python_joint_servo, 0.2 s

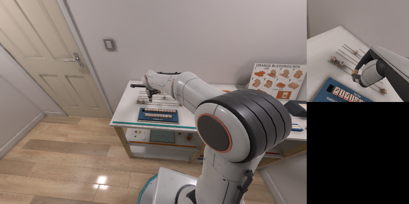R joints -38 13 103 -41 39 38, 591 355 89, 2 -1 -100, 98 19 2, 7, tips 21 45 176, 23 83 178, 10 64 90, -14 60 80, -31 60 73. Torso joints 363. Base. Camera 20 179 633, 69 19 -70, 27 -96 0
arm.servo_j([-0.659, 0.226, 1.789, -0.713, 0.681, 0.661])
arm.gripper.move(0.007)
arm.move_thumb(0.021, 0.045, 0.176)
arm.move_index(0.023, 0.083, 0.178)
arm.move_middle(0.010, 0.064, 0.090)
arm.move_ring(-0.014, 0.060, 0.080)
arm.move_little(-0.031, 0.060, 0.073)
torso.move(0.363)
base.move(0.000, 0.000, 0.000)

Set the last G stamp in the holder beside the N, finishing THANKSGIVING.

arm.servo_j([-0.735, 0.179, 1.846, -0.766, 0.722, 0.746])
arm.gripper.move(0.000)
arm.move_thumb(0.022, 0.054, 0.174)
arm.move_index(0.024, 0.074, 0.175)
arm.move_ring(-0.014, 0.061, 0.080)
arm.move_little(-0.031, 0.060, 0.072)
